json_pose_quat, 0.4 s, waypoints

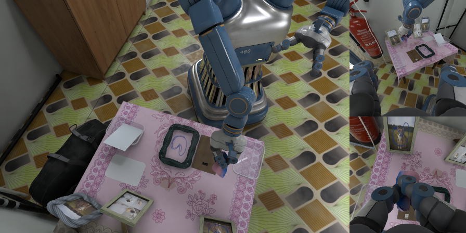R 661 -295 185, 45 -27 -85, -37 -92 10, 0, tips 0 -10 116, 18 -7 111, -17 11 121. L 420 7 327, 52 -73 -44, -81 -59 2, 115, tips 0 72 116, 15 -71 117, -15 -71 117. Camera 871 -447 909, -49 4 -87, 18 98 -6
{"right": {"position": [0.661, -0.295, 0.185], "rotation": [0.099, 0.947, -0.168, 0.254], "gripper": 0.000, "thumb": [0.000, -0.010, 0.116], "index": [0.018, -0.007, 0.111], "middle": [-0.017, 0.011, 0.121]}, "left": {"position": [0.420, 0.007, 0.327], "rotation": [0.248, 0.758, -0.381, 0.468], "gripper": 0.115, "thumb": [0.000, 0.072, 0.116], "index": [0.015, -0.071, 0.117], "middle": [-0.015, -0.071, 0.117]}}

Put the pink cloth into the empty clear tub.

{"right": {"position": [0.634, -0.153, 0.194], "rotation": [0.069, 0.946, -0.238, 0.210], "thumb": [0.000, 0.011, 0.097], "index": [0.015, -0.012, 0.107], "middle": [-0.015, -0.014, 0.104]}}
